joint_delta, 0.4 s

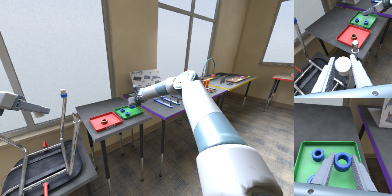R joints -62 132 28 66 -98 18 53, 862 -637 59, 76 -23 -61, -29 -96 0, 42. L joints 83 11 -45 84 -111 80 5, 754 -87 248, 43 -65 -62, -84 -55 0, 36. Torso joints 453. Base. Camera 122 -68 478, 66 -66 -36, -71 -71 0

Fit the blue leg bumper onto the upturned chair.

R613501487634468544519490 L500500500500500500500464 B500500500
